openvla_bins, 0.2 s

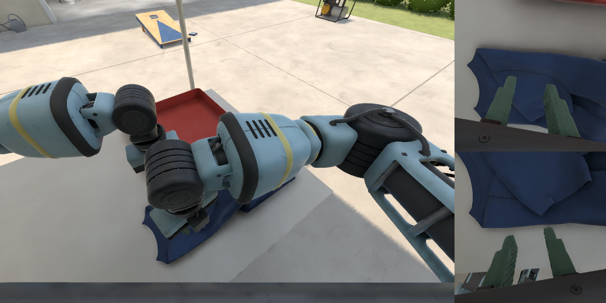R -76 156 404, -3 61 79, 72 -54 43, 34. L -159 63 482, 3 66 75, 89 -36 28, 34. Base. Head 0 50. Camera 529, 0 -64 -77

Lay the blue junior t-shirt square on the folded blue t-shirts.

112 144 129 130 125 122 78 113 143 129 128 135 131 79 128 128 128 128 128
